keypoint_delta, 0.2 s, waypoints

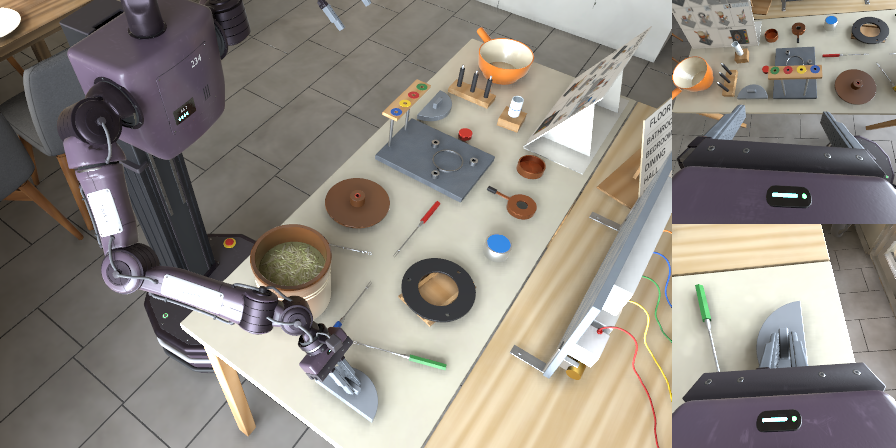R 32 1146 464, 57 71 -42, -59 0 -81, 14. L 46 819 1388, 59 73 -33, -62 15 -77, 110. Base. Camera 1987, 0 78 62, 100 0 0

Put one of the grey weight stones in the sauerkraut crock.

R497460501495498493512499514 L499500500501500501501500501 B500500500
